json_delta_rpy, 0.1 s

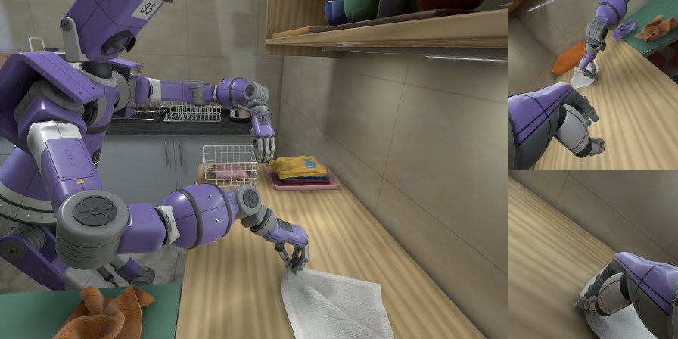R 593 -240 38, 15 0 -99, 99 2 15, 0, tips 16 37 125, 22 52 126, 4 50 126, -13 47 122. L 528 116 186, 0 0 -100, -24 97 0, 31, tips 15 -24 124, 21 -70 125, 4 -70 125, -12 -71 122. Base. Camera 449 -821 528, 6 92 -38, 100 -5 4

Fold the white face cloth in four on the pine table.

{"right": {"position": {"x": -3.4, "y": 12.8, "z": -0.6}, "rotation": {"roll": -0.1, "pitch": -0.2, "yaw": 0.9}}, "left": {"position": {"x": 2.2, "y": -0.1, "z": -1.9}, "rotation": {"roll": 0.0, "pitch": 0.0, "yaw": 0.3}}}
